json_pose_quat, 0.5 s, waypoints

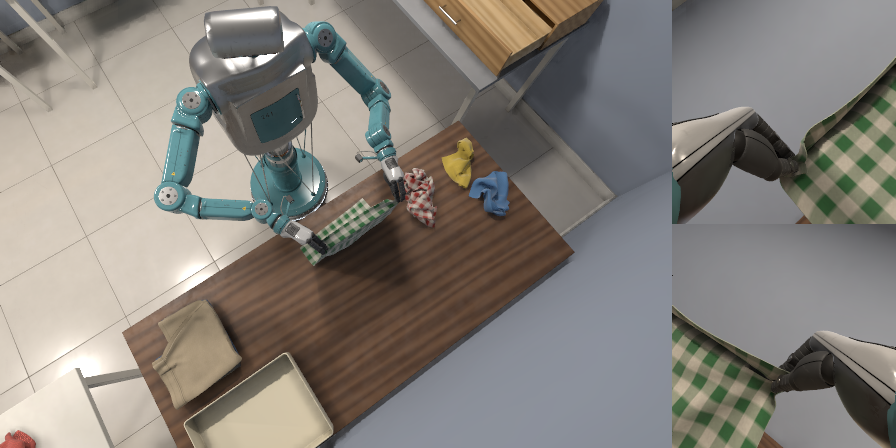R 644 -151 346, 67 34 -66, 66 14 74, 0, tips 14 40 126, 21 51 126, 4 50 126. L 647 151 345, 72 -16 -68, -66 15 -74, 0, tips 14 -34 125, 17 -48 124, 5 -48 126. Base. Camera 886 -271 1487, -24 17 -96, 57 82 0
{"right": {"position": [0.644, -0.151, 0.346], "rotation": [0.180, 0.544, 0.732, 0.369], "gripper": 0.000, "thumb": [0.014, 0.040, 0.126], "index": [0.021, 0.051, 0.126], "middle": [0.004, 0.050, 0.126]}, "left": {"position": [0.647, 0.151, 0.345], "rotation": [0.252, -0.570, 0.717, -0.313], "gripper": 0.000, "thumb": [0.014, -0.034, 0.125], "index": [0.017, -0.048, 0.124], "middle": [0.005, -0.048, 0.126]}, "base": [0.000, 0.000, 0.000]}

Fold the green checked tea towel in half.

{"right": {"position": [0.695, -0.151, 0.297], "rotation": [0.181, 0.544, 0.731, 0.369], "thumb": [0.018, 0.068, 0.116], "index": [0.019, 0.034, 0.119], "middle": [0.005, 0.041, 0.121]}, "left": {"position": [0.698, 0.150, 0.296], "rotation": [0.247, -0.572, 0.718, -0.310], "thumb": [0.017, -0.057, 0.117], "index": [0.020, -0.036, 0.120], "middle": [0.005, -0.040, 0.122]}, "base": [0.001, 0.000, 0.000]}
